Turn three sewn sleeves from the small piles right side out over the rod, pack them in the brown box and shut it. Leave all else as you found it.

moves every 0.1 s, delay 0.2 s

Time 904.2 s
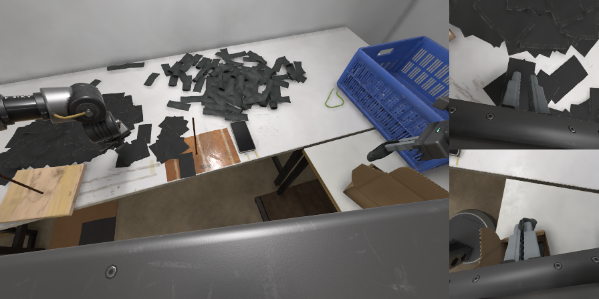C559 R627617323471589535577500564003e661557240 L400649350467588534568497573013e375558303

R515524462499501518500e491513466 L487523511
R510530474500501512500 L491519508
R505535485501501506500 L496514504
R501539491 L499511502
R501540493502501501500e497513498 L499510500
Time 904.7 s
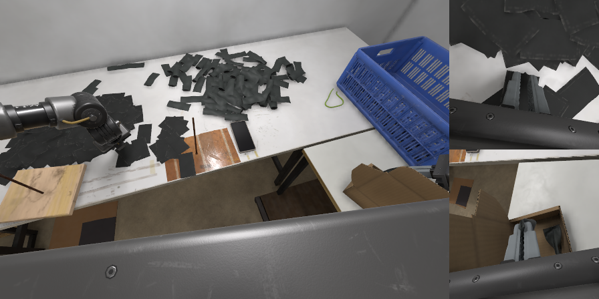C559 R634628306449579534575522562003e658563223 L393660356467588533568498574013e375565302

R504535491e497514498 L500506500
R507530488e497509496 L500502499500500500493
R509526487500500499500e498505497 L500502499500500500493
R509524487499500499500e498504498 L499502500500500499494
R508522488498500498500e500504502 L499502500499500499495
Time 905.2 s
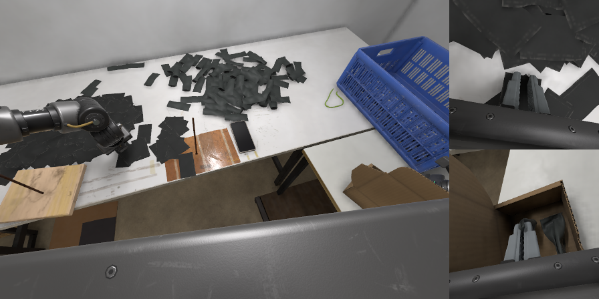C559 R636647301447577536575523562003e656568221 L393664356467588534568498574012e375567302

R507519490498499498519e501502504
R505512495498499498500e501501504 L500502500500500500500
hold
hold
R499499500
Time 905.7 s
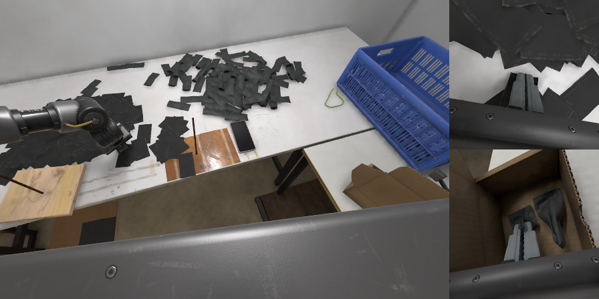C559 R640658295448579534575522563006e656570222 L393664356467588534568497574001e375567302

hold
hold
hold
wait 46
R506485503502500495500 L500489500
R511469506505500490500 L501476500
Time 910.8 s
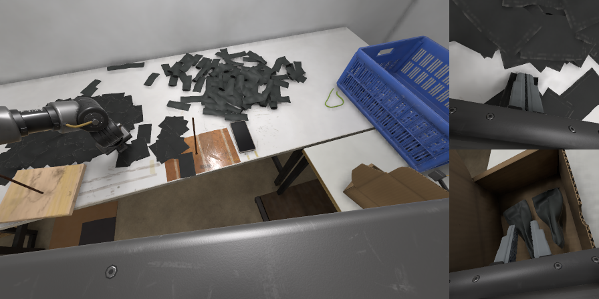C559 R640658295449579533575522563022e656570222 L393664356467588534568497574001e375567302

R512462507506500487500e497486481 L504470501502503499500
R509463509506499487500e497490485 L507472500504507499500
R502466516504499490500e500492496 L512475501507511498500
R492468524501500493500e504492508 L517478503509514497500
R481472532499500496500e509492524 L519480503510515497500
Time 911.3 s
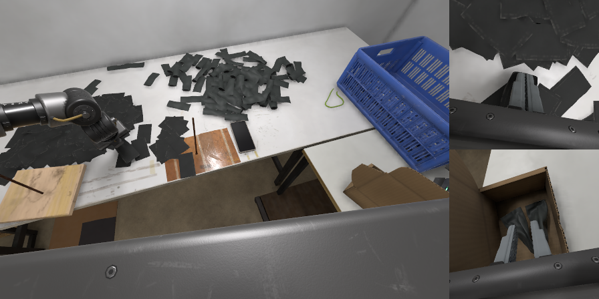C559 R644644298462584539577505564022e655564215 L395653356469588537571495570001e372561300

R473475537498500498500e511492534 L520479502510516497500
R470476540498500499500e511492540 L520478502510516497500
R470476539498500498500 L520478501510516497500
R469476539 L520478501511516497500
R467477538498500498500 L520479500511516496500
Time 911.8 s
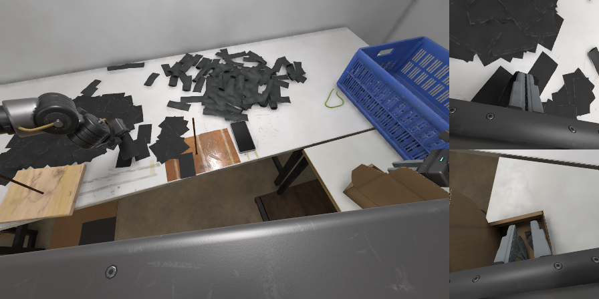C559 R635630314468587538577500564022e659561227 L404642357486581557586481547001e363557290

R465479536 L520478500510516496500
R462481533498499499500 L521478500510517496500
R458483529 L522478501511517497500
R455485525499499499500 L521478500511516497500
R451487521 L521477499511516496500
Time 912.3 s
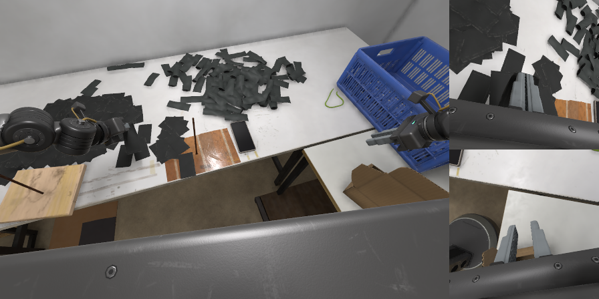C559 R618619333471589535577500564022e662552253 L415631357509569572594470517001e355558278

R449488519500499500500 L520477499510517496500e493499485
R448489518500498500500 L520478499510517497500
R448489517e478479552 L521477499511516497500
R448489517500499500500 L521477498511516496500
R448489517500499500500 L520477497510516496500
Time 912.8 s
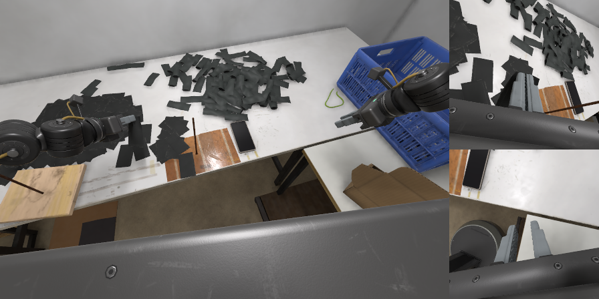C559 R593612345471590533576500566022e656544280 L426619357534554577592465484001e351559270

R448489517 L520477497510516496500
R449489517499499499500 L520478498510516497500
R449488515499498499500e459480544 L521478498511516497500
R449488513500498500492e458480538 L520478497510516497500
R450487510500499500500 L520479496510516497500
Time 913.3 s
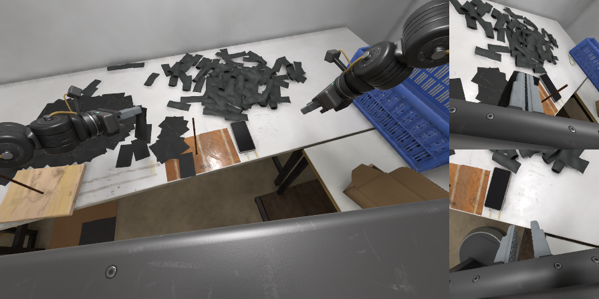C559 R566606354472590532574500567022e640534307 L436607355558538572581466453001e350560267

R451486508498500501500 L520478496510516497500
R455488505494503505500 L520481496510517496500
R459489502489506509500 L520482497510517496500
R463489499486508510500 L523483497510516497500e507499516
R464488499486508510500 L525483497510515497500
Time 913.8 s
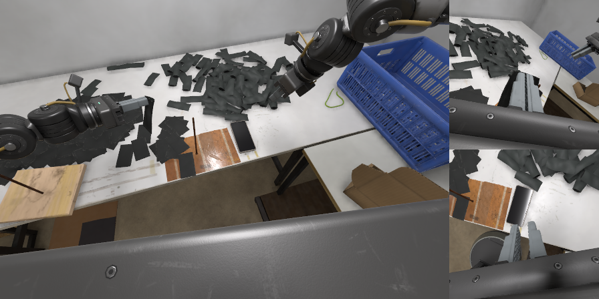C559 R541600359470591528574504567014e620525323 L447596354578522558562473426001e352560270

R463487497487508511500 L527484498511516497500
R463487496487509511500 L528485498511516497500
R463486496486509511500e484501508 L528488499510516497500
R463486495486508511500 L529490500510516497500
R463486494486508511500 L529491500510516497500
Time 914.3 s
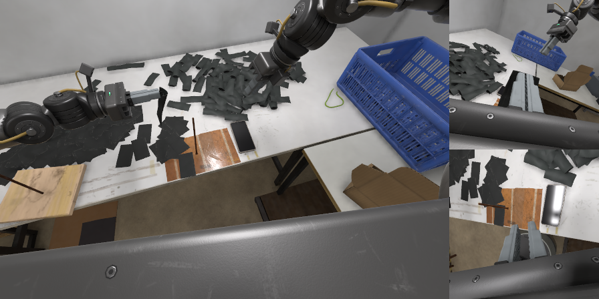C559 R521594358456589512580533551014e610526329 L460588352593509536537486408001e356561280

R464486493486508511500 L527492499509515497500
R463485494486508511500 L517495499506510498500
R464485494486509510500
R463485494486509510500
R465485494487508510500
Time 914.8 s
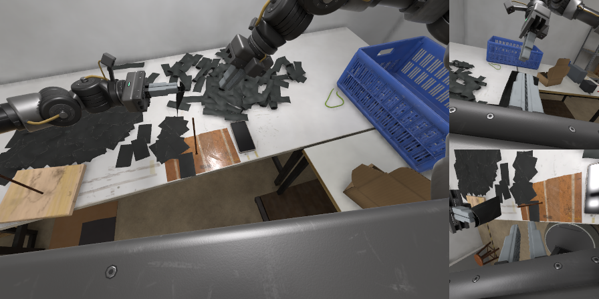C559 R502586356440580498577558527014e601529334 L473584352599500512512499401001e365563292

R478490497492505507500 L500500500
R493496499
R500500500
hold
hold
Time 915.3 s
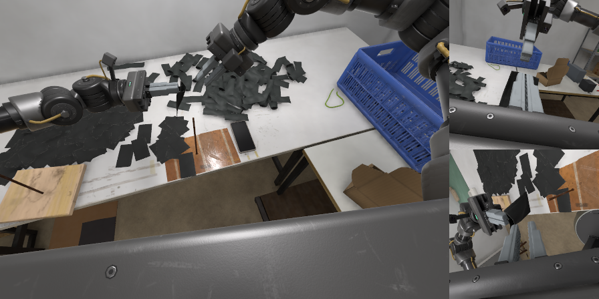C559 R489581354430571492571570508014e596534336 L473584352599500512512500401001e366563292

hold
hold
R490503497
R480506495
R475507494
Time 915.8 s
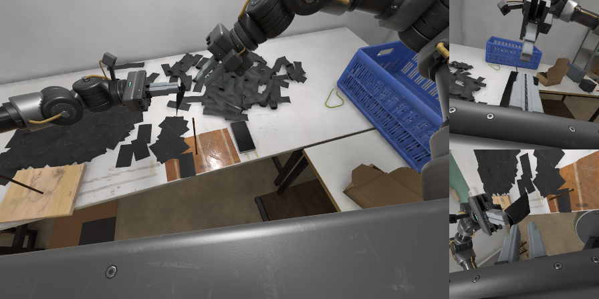C559 R489581354430571492571570508014e596534337 L473584352599500512512500401001e366563292

R477507495
R484508497
R493508498
R498508499e499503501
R499507500e498500500
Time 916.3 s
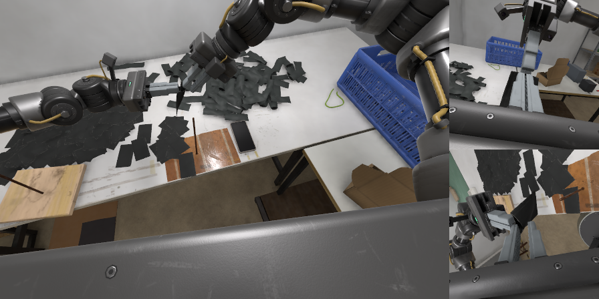C559 R479585352430571492571570508014e588536339 L473584352599500512512500401001e366563292

R499506500
R498506500
R498506499
R498505499
hold
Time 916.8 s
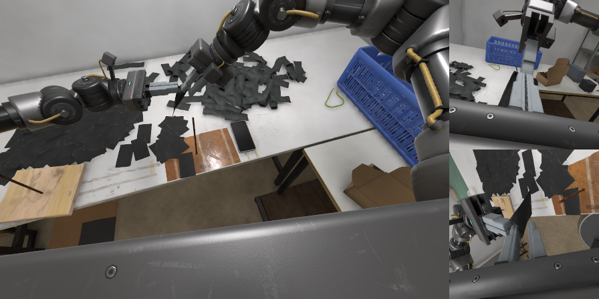C559 R477588351430571492570570508014e587537340 L473584352599500512512500401001e366563292

R499501500
R500500500500499500486
R500500500
R500500500500500500500
hold
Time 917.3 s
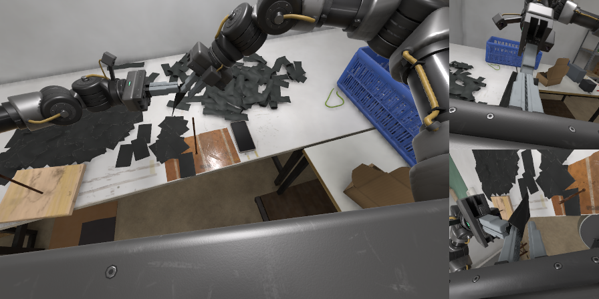C559 R477589351430571492570570508012e586538340 L473584352599500512512500401001e366563292

R500500500500500501500
R501500500499500507500 L500501499
R503500501498500514500 L501502500
R505500501498500518500 L502503500
R506499502498500519500 L502503500
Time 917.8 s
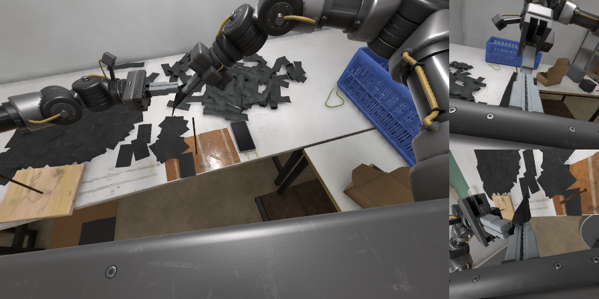C559 R477589351428568491568573508002e588540340 L473584352599500512512500401001e366563292

R505499502497500519500 L501503499
R504499501497500519500 L500502499
R504499501498500519500 L500503499
R505499501498500518500
R504499501498500511500 L501502500
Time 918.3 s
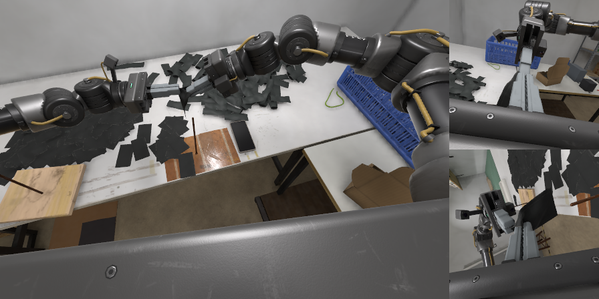C559 R479589352410542489542591505002e600559336 L473585352599500512512500401001e366564292

hold
R500500500500500501500
hold
hold
hold
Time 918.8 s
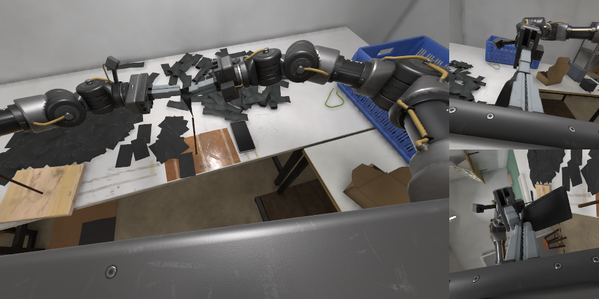C559 R480589352404526488526597503002e604568332 L474586352599500512512500401001e366564293

R501501500 L500502500e500496501
R501511500498501500500 L499512499498500500500
R501523499495501499500 L499523499496500499500
R501530499494500499500 L499530499494500499500
R501530499494500499500 L500529499494501499500
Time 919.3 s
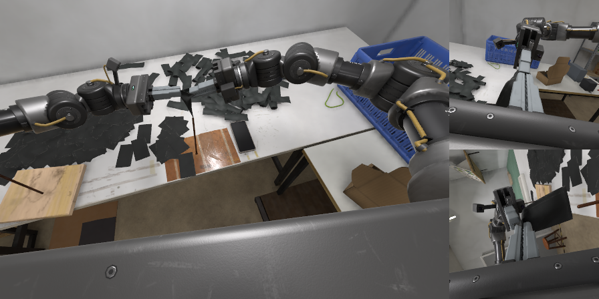C559 R480591352404526488526597502002e604569332 L473588352599500512512499401001e366564293

R501526500 L500525499
R501521500 L500521499499500500500
R501518500 L500518499
R502518500 L500518499
R501518500 L501518500
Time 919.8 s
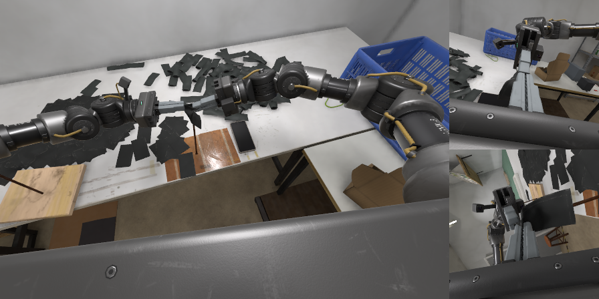C559 R480604352404526486527596495002e603577331 L473602352599500512512492401001e369572293

R501519500501500501500e499507498 L501518500501500500500
R501518501502500501500 L500518500502500500500
R500517500 L501517500502500501500
R500517500502501500500 L500518499502500501500
R500518499502501500500 L499518498502500500500
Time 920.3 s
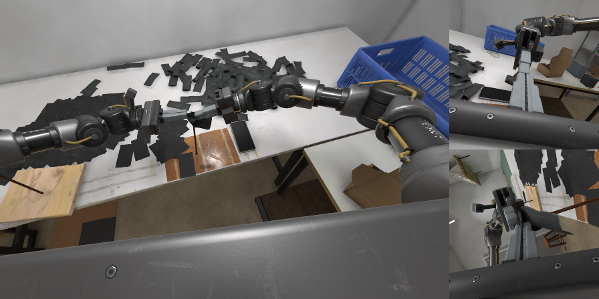C559 R480614352404526486526596496002e602581330 L474611351599500512512493401001e372578294

R499519498502500500500 L498519498502500500500
R499519498502500500500 L498519498502500501500
R498519498502500500500 L497520498502500501500
R498519498502500500500 L497520497502500501500
R499519498502500500500 L497521497
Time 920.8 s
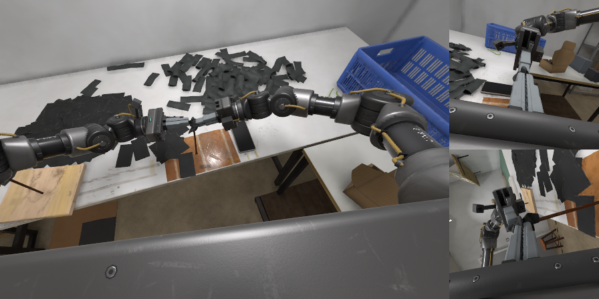C559 R480623352404526488526597500002e600586328 L474620351599499512512497401001e374583294

R499519498502500500500 L497521497501501501500
R499516499 L497518498
R499514499 L499515498
R499513498 L499514498
R500513498 L499513498
